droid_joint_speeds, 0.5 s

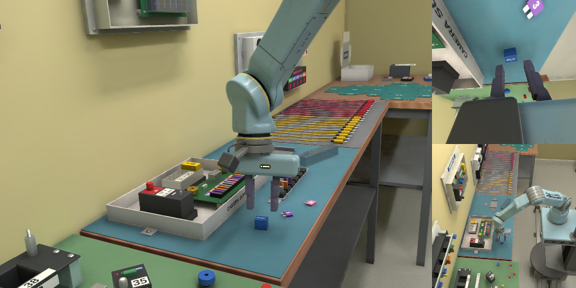R joints -49 48 -33 109 44 47 46, 497 247 44, -3 17 -99, -99 -16 0, 31. Torso joints 522. Base. Camera 230 855 342, 47 -84 -27, -88 -47 -6

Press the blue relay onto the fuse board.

[-0.26, 0.12, -0.25, -0.07, -0.21, 0.06, 0.27, 0.57, -0.002, 0.000, 0.000, 0.000]
